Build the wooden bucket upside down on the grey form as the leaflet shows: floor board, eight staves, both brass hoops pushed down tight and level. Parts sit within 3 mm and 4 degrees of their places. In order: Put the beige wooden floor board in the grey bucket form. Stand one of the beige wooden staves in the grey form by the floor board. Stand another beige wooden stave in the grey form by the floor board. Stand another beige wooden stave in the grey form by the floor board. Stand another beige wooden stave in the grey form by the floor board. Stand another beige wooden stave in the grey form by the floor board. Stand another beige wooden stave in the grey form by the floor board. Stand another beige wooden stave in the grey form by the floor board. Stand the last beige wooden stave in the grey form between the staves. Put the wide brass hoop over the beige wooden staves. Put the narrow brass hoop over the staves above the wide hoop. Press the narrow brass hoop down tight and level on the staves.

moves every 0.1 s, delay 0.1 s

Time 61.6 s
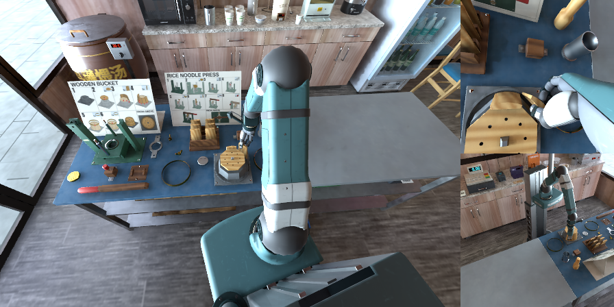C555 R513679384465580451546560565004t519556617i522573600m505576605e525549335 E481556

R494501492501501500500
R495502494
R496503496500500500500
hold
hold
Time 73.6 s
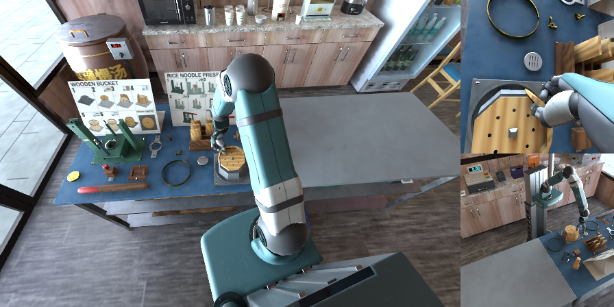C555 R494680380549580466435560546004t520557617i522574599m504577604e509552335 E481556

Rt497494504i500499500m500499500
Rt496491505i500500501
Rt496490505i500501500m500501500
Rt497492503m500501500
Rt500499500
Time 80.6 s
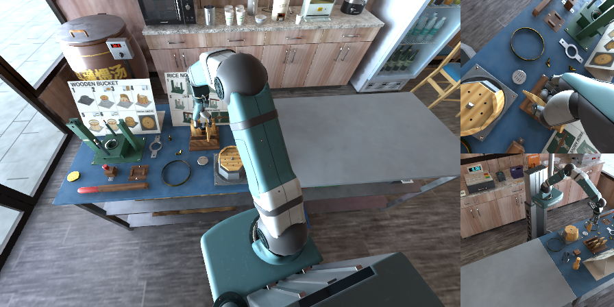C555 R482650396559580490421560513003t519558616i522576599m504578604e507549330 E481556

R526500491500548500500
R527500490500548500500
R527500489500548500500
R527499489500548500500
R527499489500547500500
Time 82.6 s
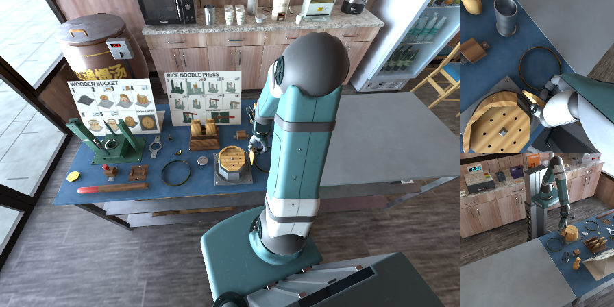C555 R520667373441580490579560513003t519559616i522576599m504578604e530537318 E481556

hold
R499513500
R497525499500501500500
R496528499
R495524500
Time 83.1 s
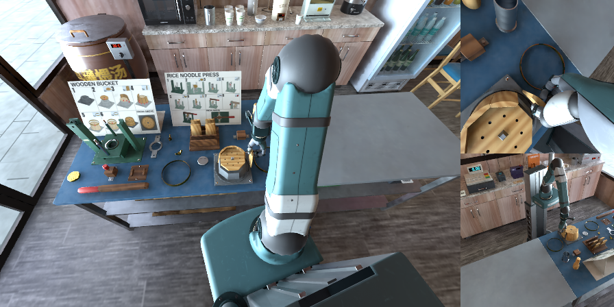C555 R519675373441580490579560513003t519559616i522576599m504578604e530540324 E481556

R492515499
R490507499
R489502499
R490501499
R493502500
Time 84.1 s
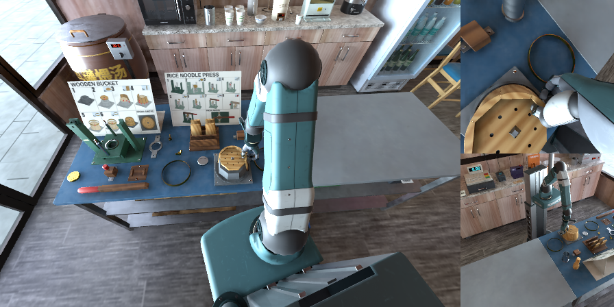C555 R513680373441580490579560513003t520558616i523575598m504578603e526543328 E481556

Rt498493504i500499500m500499500
Rt498491505i500500501
Rt497489505i500501500m500501500
Rt498491504m500501500
Rt499496501
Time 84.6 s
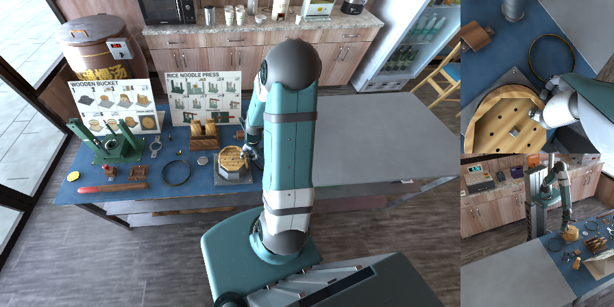C555 R513680373441580490579560513015t517547622i523575599m504578603e526543328 E481556

Rt500503499
Rt501505498i500499500
hold
Rt500502499
hold
hold
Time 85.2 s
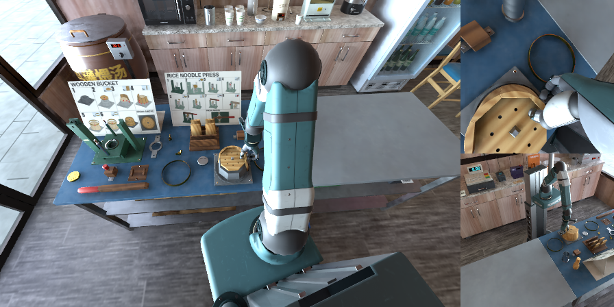C555 R513680373441580490579560513011t517550621i522575598m504578603e526543328 E481556

R500481500t500502498
R499464501500497500500t500503497
R495463508500484500500t500501499
R489474517500469500500t500499501
R485487524499458500500
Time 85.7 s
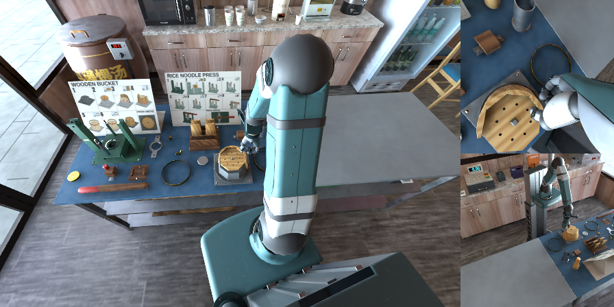C555 R511667376444580478574560530009t517552619i523575598m504578603e526538321 E481556

R483495524499454500500t500499501
R483499524500452500500
R482500524501452500500
R482501523501452500500
R482501521500452500500
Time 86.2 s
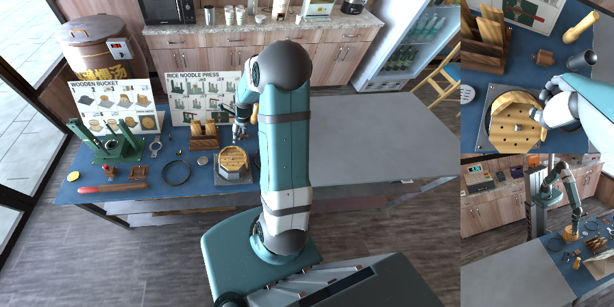C555 R503666387481580443526560576010t517551620i523575598m504578603e521546330 E481556

R482500520500452500500
R481500520500453500500
R481500519500452500500
R482501518500452500500
R483500518501452500500
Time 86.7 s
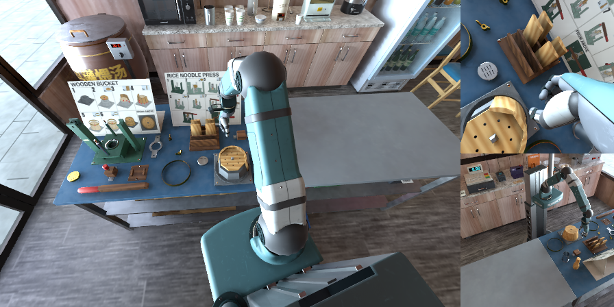C555 R496666397531579448459561568010t517551620i523575598m504578603e514554338 E481556

R483500517501453500500
R484500516500453500500
R484500517500452500500
R484501517500452500500
R485501516500452500500
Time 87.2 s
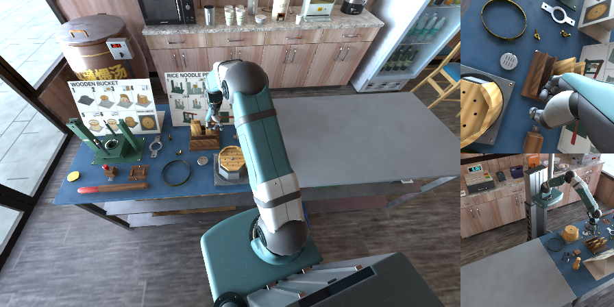C555 R488666408559580490421560513010t517551620i523575598m504578603e507561342 E481556

R486500516500452500500
R487500517500452500500
R487500518500452500500
R487501518500452500500
R488500519500452500500
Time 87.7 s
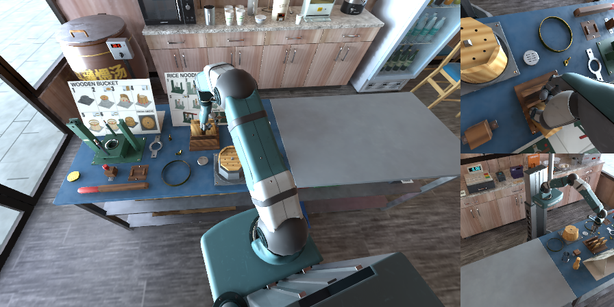C555 R480666419546580539440560448010t517551620i523575598m504578603e502566344 E481556

R489500520501452500500
R489500521501452500500
R489503520500454500500
R491514517500462500500
R493524513500473500500
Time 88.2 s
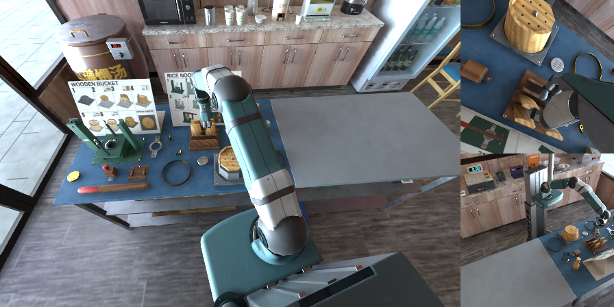C555 R473669430503580560496560420010t517551620i523575598m504578603e501573347 E481556

R496519507501486500500
hold
hold
R501499500500500500500
hold
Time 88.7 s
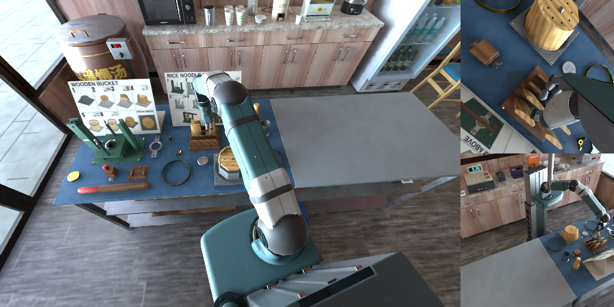C555 R472673431495580560506560420010t517551620i523575598m504578603e500576349 E481556

hold
R500509499
R499517499
R499521500
R500517500
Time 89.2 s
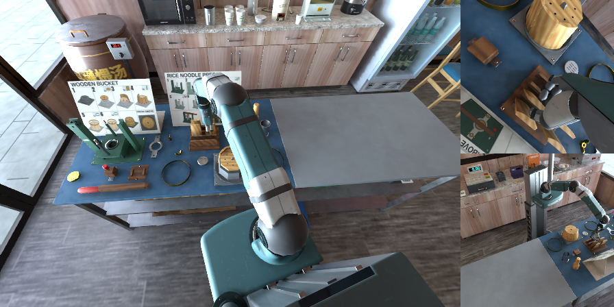C555 R472679431495580560506560420010t517551620i523575598m504578603e500579350 E481556

R501510500
hold
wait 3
Rt502510494
hold
Rt502510494
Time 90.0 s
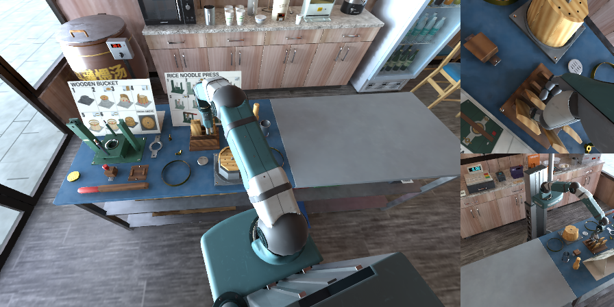C555 R472682431495580560506560420006t518556617i523575598m504578603e499581351 E481556

Rt503510494
Rt503510493m500499500
hold
Rt502508494
hold
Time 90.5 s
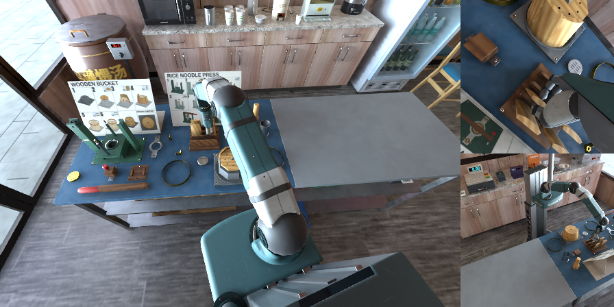C555 R472682431495580560506560420004t520558615i523576598m504579603e499581351 E481556

hold
R500487493
R501474486
R502460483
R502454485
R502449486500502500500
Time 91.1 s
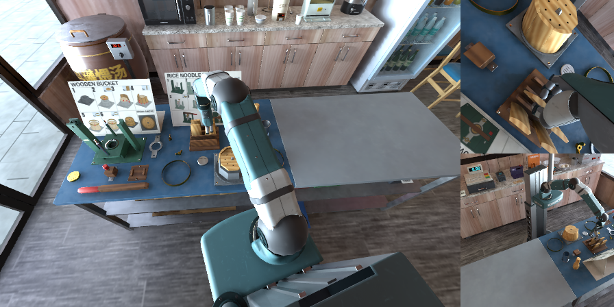C555 R472670426495580560506561421004t520559615i523577598m504579603e501567344 E481556

R502449484500507500500
R504461471499520500500
R505477457499533500500
R506490449499541500500
R508497448499543500500
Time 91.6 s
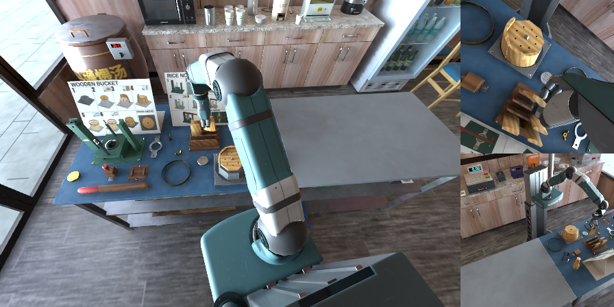C555 R475650411515579559479561423004t520559615i523576598m504579603e505550330 E481556

R509500449499544500500
R509501450499544500500
R508500450499544500500
R509502453499543500500
R510512460499538500500
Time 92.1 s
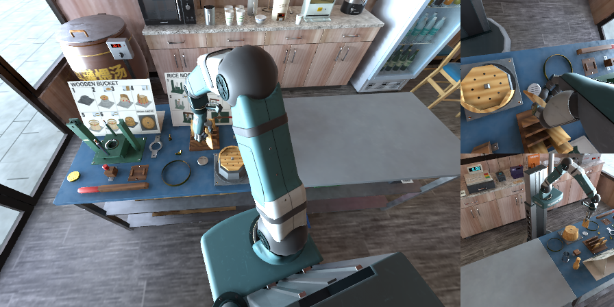C555 R481650383552580531430560461004t520559615i523576598m504579603e508540317 E481556

R510525469499529500500
R508538483500517500500
R507542494
R504529500
R502511500
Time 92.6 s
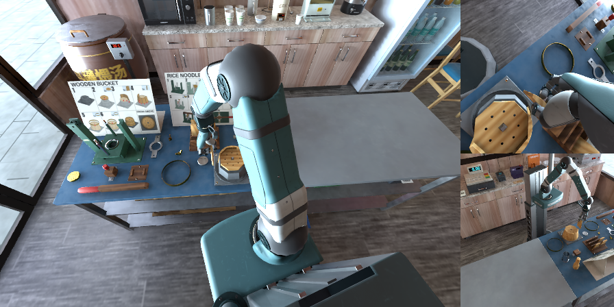C555 R486666371559580510421560487004t520559615i523576598m504579603e506543321 E481556

hold
hold
R500513501499500500500
R500525500
R502528500
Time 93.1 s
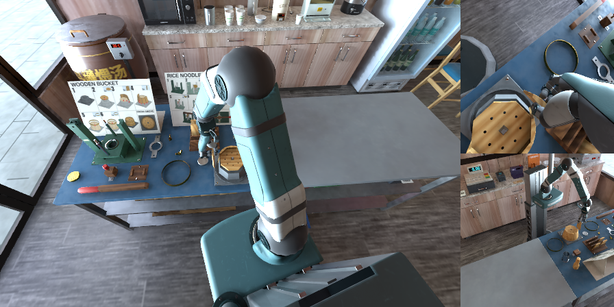C555 R486671372559580510421560487004t520559615i523576598m504579603e504545324 E481556

R504523500500500500500
R508514500
R511507501
R511503501
R510501500
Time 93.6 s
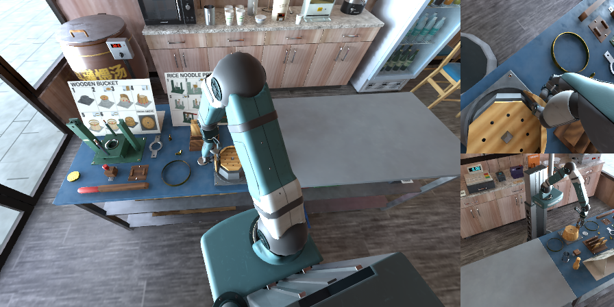C555 R489679372560580509421560487004t520559615i523576598m504579603e505548328 E481556

R507502501
R505503501
R503503500
hold
hold
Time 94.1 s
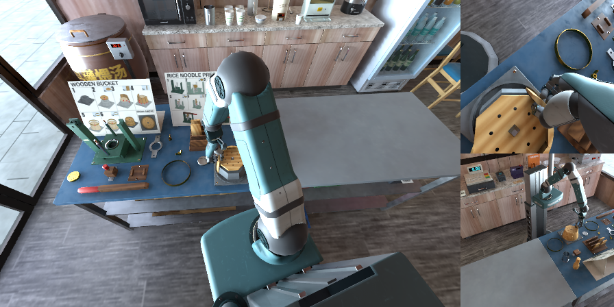C555 R492680372559580510421560487004t520559615i523576598m504579602e505549329 E481556

hold
Rt497490505i500499500
hold
Rt497490505i500501500
Rt498493503i500501500m500501500
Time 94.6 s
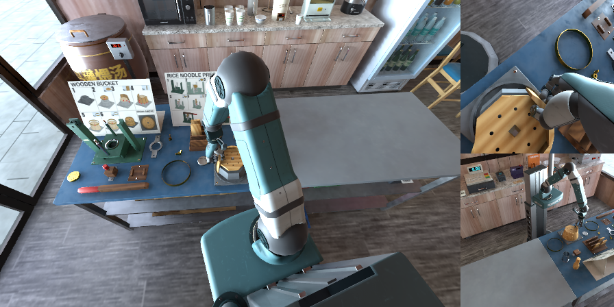C555 R492680372559580510421560487011t518551619i523575598m504578603e505549329 E481556

Rt500500501
Rt501503499
hold
hold
Rt500501500
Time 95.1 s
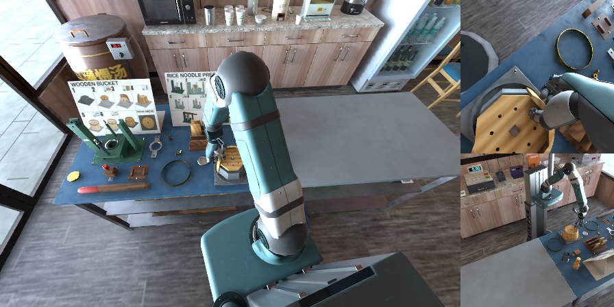C555 R492680372559580509421560487012t518551620i523576598m504579603e505549329 E481556

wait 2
R500483500
R499467502500499500500
R493464510500492500500
R485471521500483500500
R477484533500474500500
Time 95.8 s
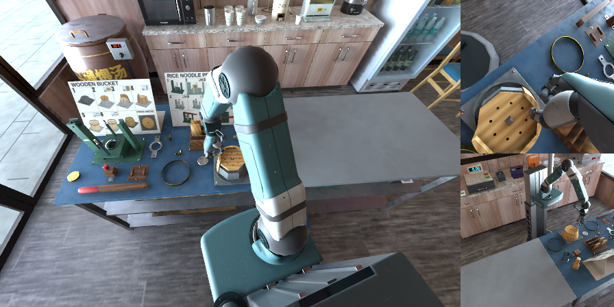C555 R489667376558580517423560478012t518551620i523576598m504579603e507544324 E481556

R472495541500467500500
R470501544500465500500
R469501545500465500500
R469501545500465500500
R470501545500465500500
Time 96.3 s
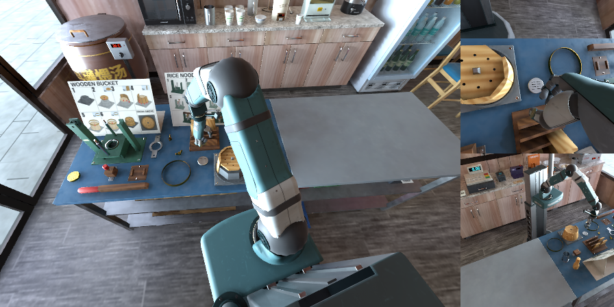C555 R473666400538580546450560437012t518551620i523576598m504579603e500555333 E481556

R470501546501466501500
R470501546501466501500
R470501547501466501500
R472503545501468500500
R479514534501476501500
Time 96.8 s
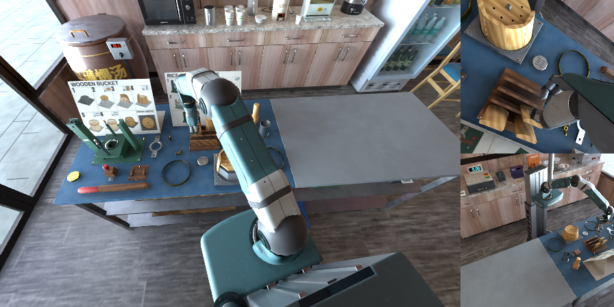C555 R456667424504580559495560420012t518551620i523576598m504579603e492576345 E481556

R487524521501485501500
R494519510501493501500
hold
hold
R500499500
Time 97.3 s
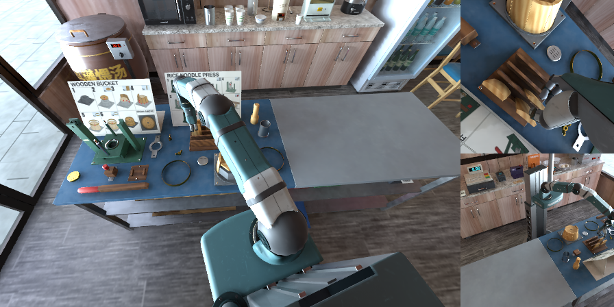C555 R452674430496580560506560420012t518551620i523576598m504579603e491586348 E481556

R500500500500500500500
R500502500
R499509500
R499516500500499500500
R499519500
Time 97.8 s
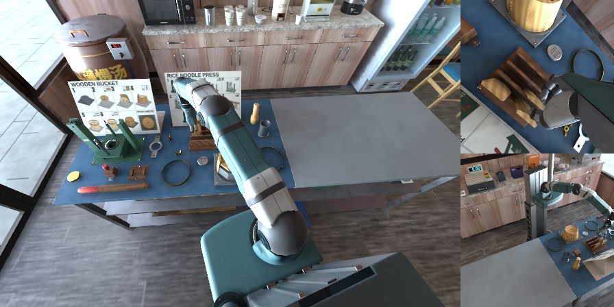C555 R452677430495580560506560420012t518551620i523576598m504579603e490588349 E481556

R500517500
R500510500
hold
hold
hold
hold
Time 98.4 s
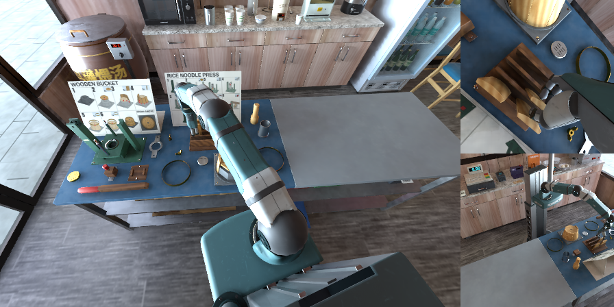C555 R452682430495580560507560420012t518551620i523576598m504579603e490591349 E481556

Rt502510495
Rt502510494
Rt502510494
Rt502510493
Rt502510493m500499500
hold
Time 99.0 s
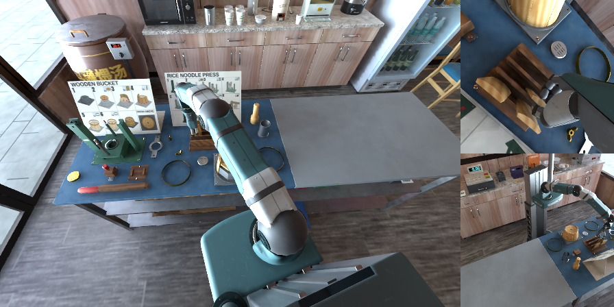C555 R452682430495580560507560420004t520559615i523577598m504580602e490591349 E481556

Rt501510493
hold
Rt502509493
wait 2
R501487492
R502472485
R502457483
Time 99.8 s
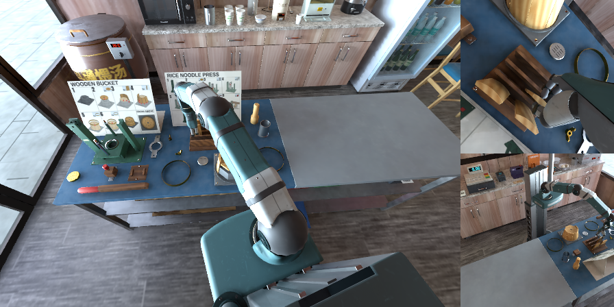C555 R452676427495580560506560421004t520560614i523578598m504580602e490583347 E481556

R502451484500501500500
R503446486499507500500
R506447486499515500500
R511463484499528500500
R514481482499540500500
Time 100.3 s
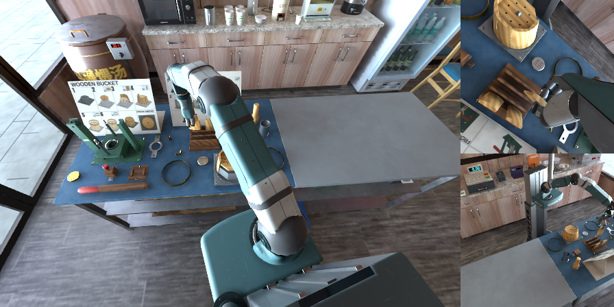C555 R455652419508580560489561421004t520560614i523578598m504580602e494565339 E481556

R516494482499545500500
R516499483499546500500
R517500484500546500500
R517500485500546500500
R517500485499547500500
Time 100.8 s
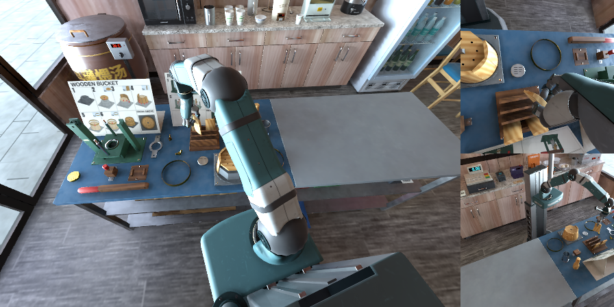C555 R465650409549580535434560455004t520560614i523578598m504580602e498559335 E481556

R517500485499547500500
R518500486500546500500
R519499486500546500500
R519499486500546500500
R520500486499546500500
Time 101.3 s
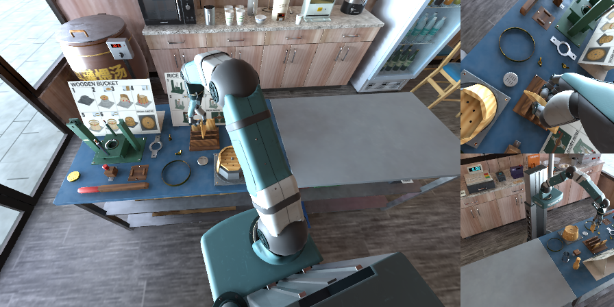C555 R475650400559580486422560519004t520560614i523578598m504580602e503553333 E481556

R520500486500546500500
R521500486500546500500
R521500485500546500500
R522500485500547500500
R522499485500546500500
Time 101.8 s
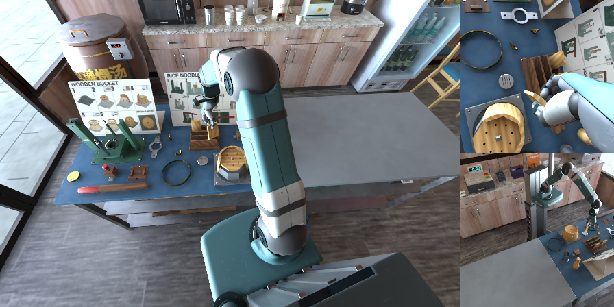C555 R485650390529580447462560570004t520560614i523578598m504580602e512546328 E481556

R522499484500546500500
R522499483500546500500
R522500482500546500500
R522500481500546500500
R522500481499546500500
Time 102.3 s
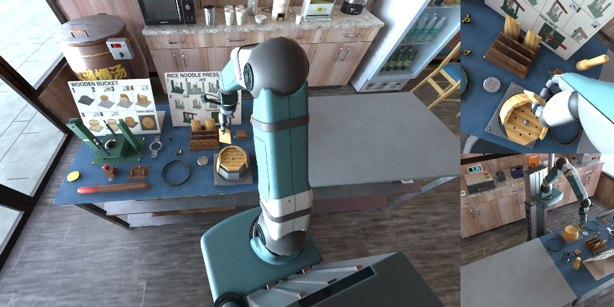C555 R495650381480580444527560575004t520560614i523578598m504580602e520538319 E481556

R522499480499546500500
R521500479500546500500
R521500478500546500500
R520500478500546500500
R520500478499546500500
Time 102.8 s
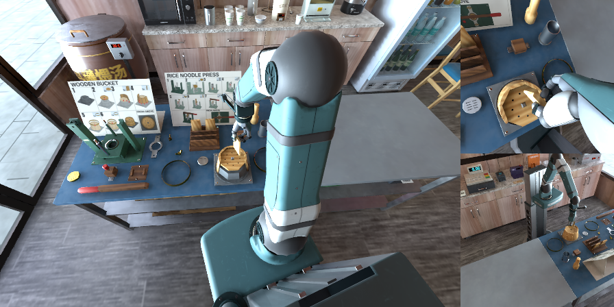C555 R505650372444580478574560530004t520560614i523578598m504580602e525532306 E481556

R520500478499546500500
R519499477499545500500
R518501477500545500500
R515511480500542500500
R511523485499536500500
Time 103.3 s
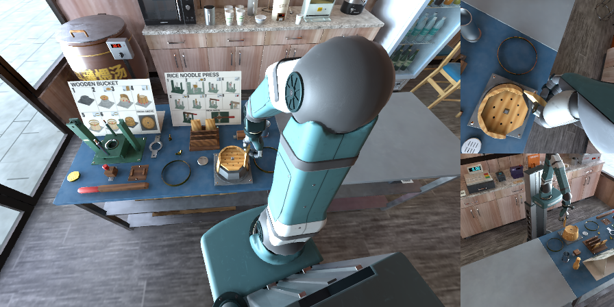C555 R514652362445580525573560467004t520560614i523578598m504580602e528528295 E481556

R504537493499522500500
R499544500
R497531502
hold
R500500499
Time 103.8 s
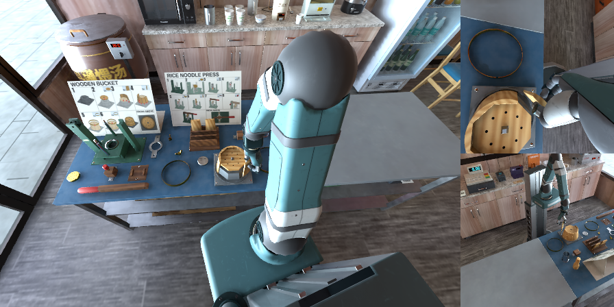C555 R515667361451580535565560453004t520560614i523578598m504580602e526532307 E481556

hold
R500502501
R500513501
R499524501
R498527502
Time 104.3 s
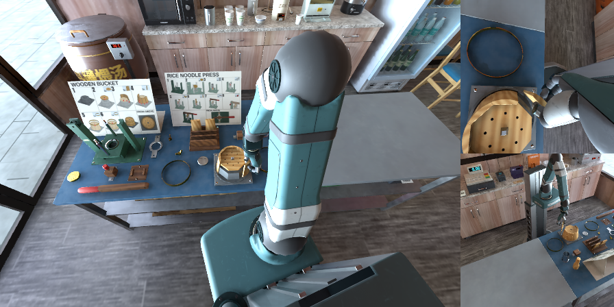C555 R515672361451580535565560453004t520560614i523578598m504580602e525534313 E481556

R497523504
R495515505
R493507506
R492502507
R492501506
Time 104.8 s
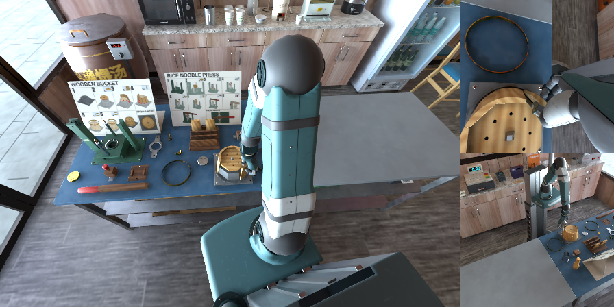C555 R512679364451580535565560453004t520560614i523578598m504580602e523539321 E481556

R494502505
R496503504
R498503502
hold
Rt501507495
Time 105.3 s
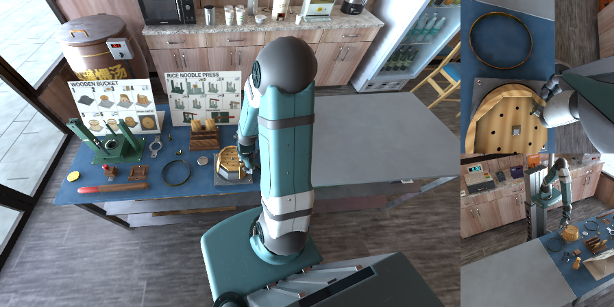C555 R510680365451580535565560453004t520560614i523578597m504580602e522540323 E481556

hold
Rt498493504i500499500m500499500
Rt497490505
Rt497490505i500501500
Rt498492504i500501500m500501500
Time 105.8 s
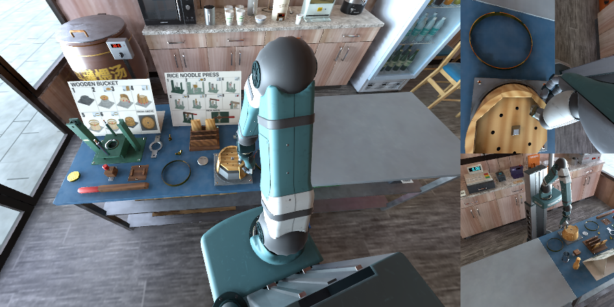C555 R510680365451580535565560454011t518552619i523577597m504579602e522540323 E481556

Rt500499501
Rt501504498
hold
Rt501503499
Rt500502500
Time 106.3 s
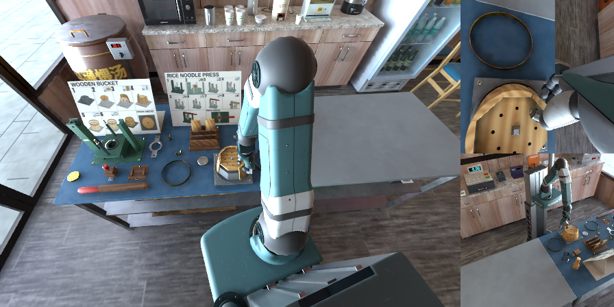C555 R510680365451580535565560454011t518553618i523578597m504580602e522540323 E481556

Rt501503499
Rt501505498
Rt501503498
hold
R500497500t500499500
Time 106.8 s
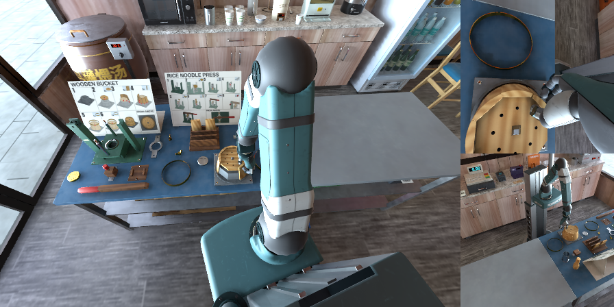C555 R510680365451580535565560454008t519556617i523578597m504580602e522540323 E481556

R500482500t499496502
R500467501500497500500t499495502
R497464509501485500500t499497501
R494472518500472500500t500500501
R491486525500462500500t500501500
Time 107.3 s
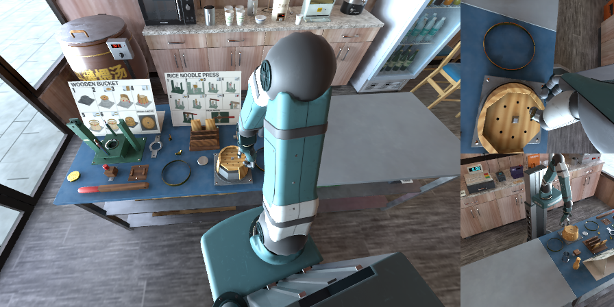C555 R508667369445580524573560468012t518552619i523578597m504580602e524535313 E481556

R489496527500457500500
R488500527500455500500
R488500527500454500500
R488500527500454500500
R487500526501454500500
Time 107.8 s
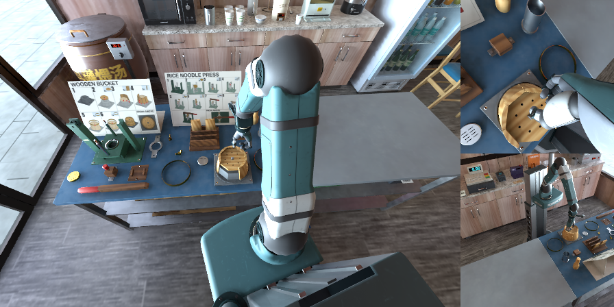C555 R502666381445580476574560531011t518553619i523578597m504580602e522540323 E481556

R486500525501454500500
R486500524501454500500
R486500524500455500500
R485500523500455500500
R484501522500454500500
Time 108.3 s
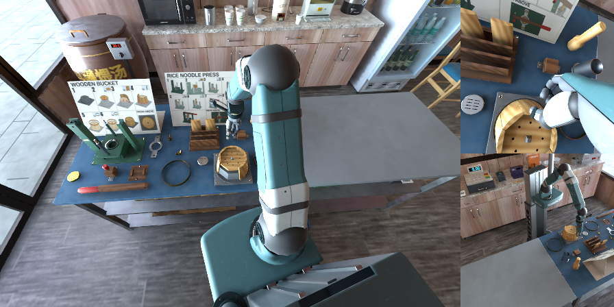C555 R496666392480580443527560575011t518553619i523578597m504580602e518549334 E481556

R485501521501454500500
R485500521501454500500
R485500520501454500500
R485500519500454500500
R486500518500454500500
